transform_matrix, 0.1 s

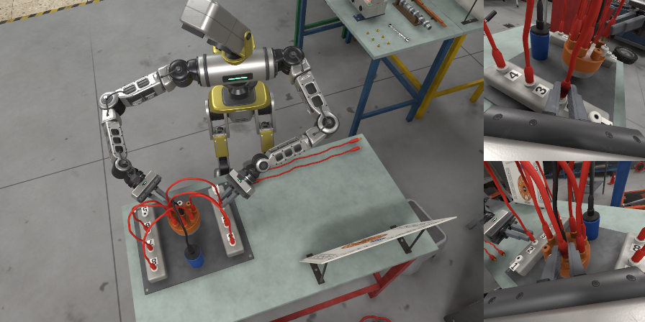R 533 -303 161, 56 72 -41, 79 -61 0, 14. L 520 -112 95, 48 -78 -40, -85 -53 0, 14. Base. Camera 1141 -18 1275, -56 0 -83, 9 99 -7
right matrix: 0.254 0.792 0.556 0.533 0.325 -0.611 0.722 -0.303 0.911 -0.003 -0.412 0.161; gripper: 0.014
left matrix: 0.216 -0.848 0.484 0.520 -0.343 -0.530 -0.776 -0.112 0.914 0.001 -0.405 0.095; gripper: 0.014
base: 0.000 0.000 0.000

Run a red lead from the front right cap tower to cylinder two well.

right matrix: 0.256 0.791 0.555 0.533 0.328 -0.611 0.720 -0.304 0.909 -0.002 -0.416 0.159; gripper: 0.000
left matrix: 0.221 -0.848 0.483 0.520 -0.353 -0.531 -0.771 -0.111 0.909 0.000 -0.416 0.094; gripper: 0.000
